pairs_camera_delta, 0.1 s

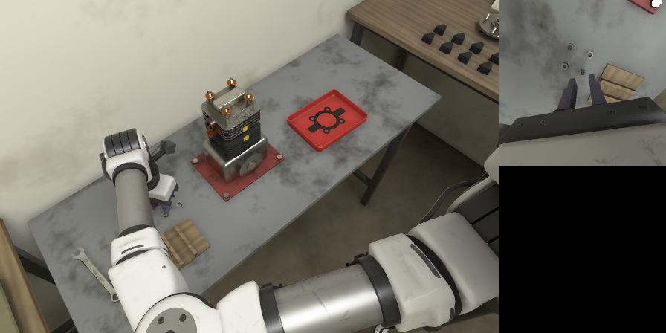R -209 92 773, 4 54 84, 96 22 -19, 24. Base. Camera 1458, -4 -55 -84

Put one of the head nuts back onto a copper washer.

position x=+0 y=+4 z=+6 rotation rx=+0.2 ry=-0.4 rz=+0.1 | base forward=+0 left=+0 turn_left=+0.0
